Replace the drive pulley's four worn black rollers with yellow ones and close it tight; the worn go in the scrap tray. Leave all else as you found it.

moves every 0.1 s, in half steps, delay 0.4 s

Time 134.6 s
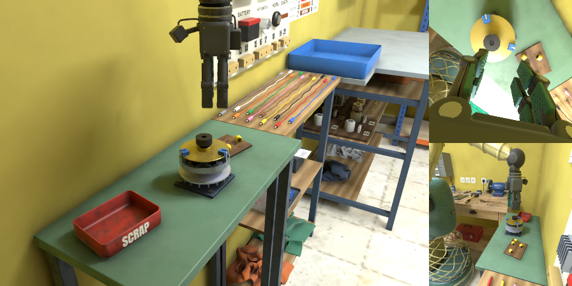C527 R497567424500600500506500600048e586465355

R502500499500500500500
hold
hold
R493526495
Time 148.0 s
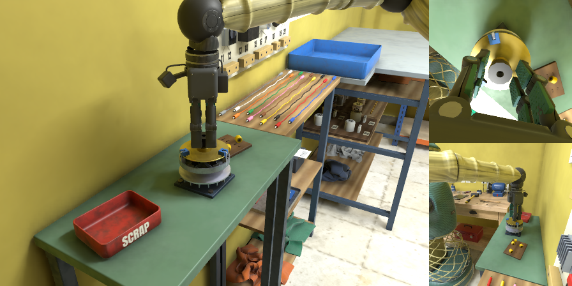C527 R491585418500600500505500600043e602517466

R502498499498606501500e505466478
R502498499498606501500
R500500500500606500500e503462472
R499500498500606500500
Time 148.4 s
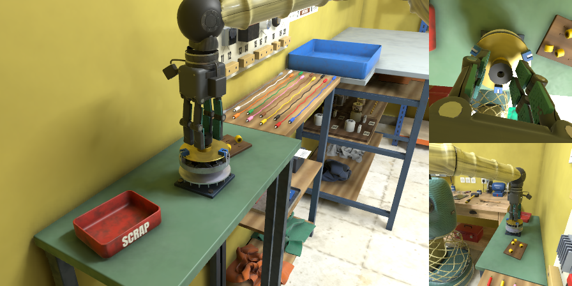C527 R491585418500600500574500567043e602510462

R500498497500606500500
R502498499500608500500e500456462
R500498500498610501500
R500500500497612500500
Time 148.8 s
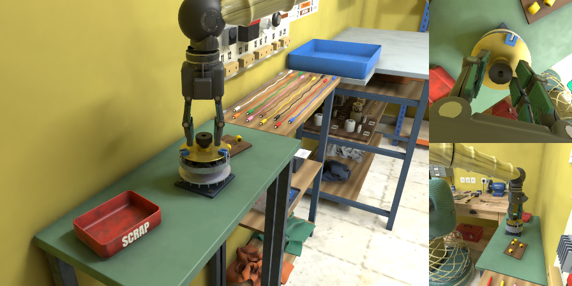C527 R491586418500600500598500482043e603500455

R500498497499612498500e496454447
R500498497500612500500
R500500500500616500500
R500498500500618500500e492452428
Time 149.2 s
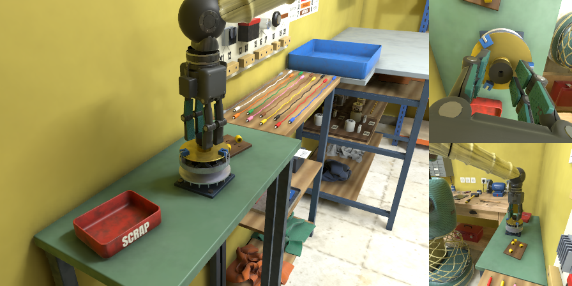C527 R491586419500600499552500414043e603489445

R499498498500616500500
R500498500498616501500
R500498500498616501500e483460414
R500498497500618500500
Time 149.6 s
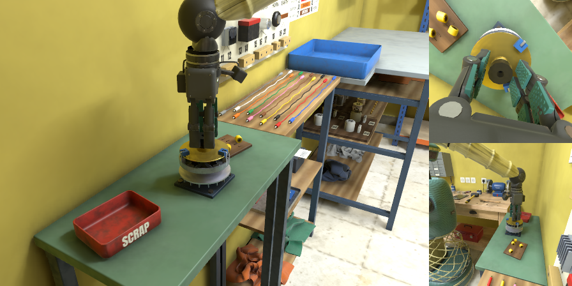C527 R492586418500600500477500403043e602481434

R499500498499618498500e475470407
R499500498499616498500
R500500500500616500500
R502498499500616500500e473486401
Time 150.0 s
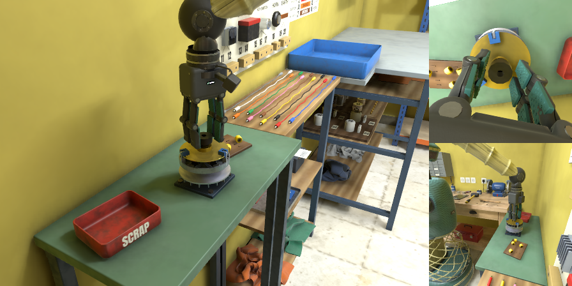C527 R492586418499600500410499457043e599472416

R500498497500616500500
R501500502500616500500
R500500500500616500500e466506405
R500498497500616500500
